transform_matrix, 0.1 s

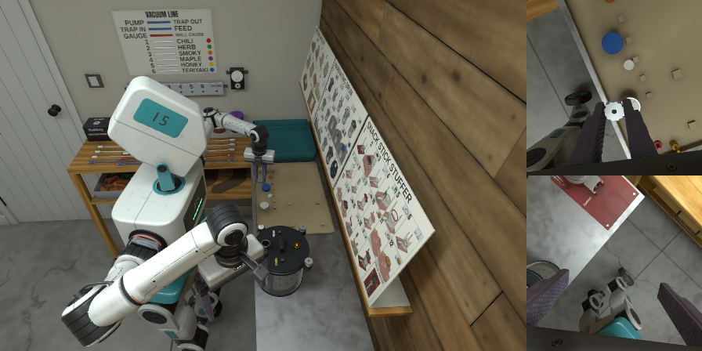R 359 -338 1294, 0 0 -100, -72 -70 0, 128. L 297 395 1000, 0 1 -100, 100 -4 0, 25. Base. Camera 481 -702 1997, -11 75 -66, 99 15 -1
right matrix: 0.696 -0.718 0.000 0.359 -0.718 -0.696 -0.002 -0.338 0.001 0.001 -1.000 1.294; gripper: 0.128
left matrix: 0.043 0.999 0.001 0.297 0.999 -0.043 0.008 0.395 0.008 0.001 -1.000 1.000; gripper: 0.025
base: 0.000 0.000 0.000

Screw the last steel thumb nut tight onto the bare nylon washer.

right matrix: 0.696 -0.718 0.000 0.359 -0.718 -0.696 -0.001 -0.338 0.001 0.001 -1.000 1.295
left matrix: -0.276 0.961 -0.004 0.304 0.961 0.276 0.000 0.349 0.001 -0.004 -1.000 1.024; gripper: 0.000
